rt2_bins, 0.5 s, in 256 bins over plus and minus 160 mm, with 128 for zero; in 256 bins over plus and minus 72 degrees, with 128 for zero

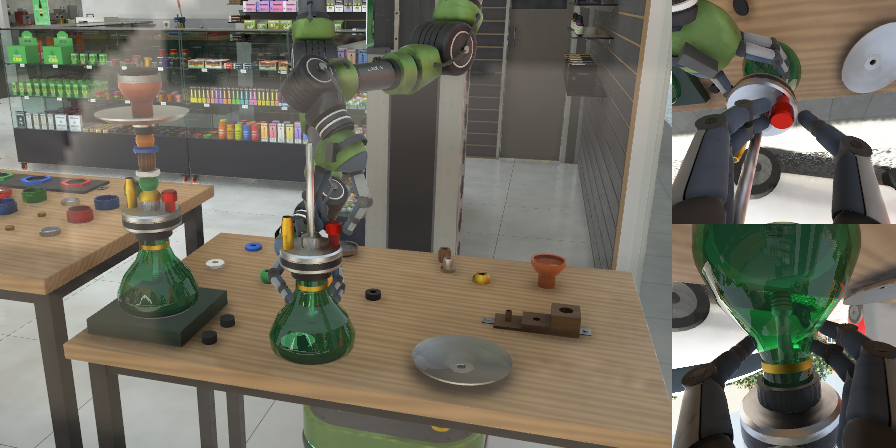R 631 -38 801, 76 45 -46, -50 86 0, 60, tips 0 -38 145, 12 45 146, -12 35 146. L 613 1 925, 19 -3 -98, 20 98 1, 30, tips 0 24 146, 12 -22 147, -12 -23 147. Base. Camera 1652 321 1277, -91 -28 -31, -29 96 0

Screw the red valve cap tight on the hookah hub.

0 128 128 128 128 128 128 163 128 128 128 128 128 128 128 128 128 128 128 128 128 128 125 244 128 121 128 128 135 128 128 136 128 128 128 128
